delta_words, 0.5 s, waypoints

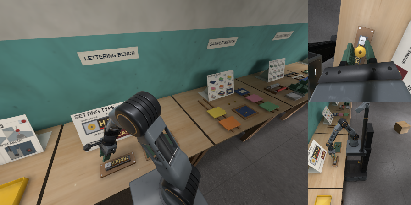R -286 627 242, -33 86 -40, -73 4 69, 28. Base. Camera 792, 0 66 75, 100 0 0

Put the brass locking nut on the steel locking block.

R left 6 down 55 near 16 tipaway 1 ccw 4 tipleft 2 close 13 B500500500
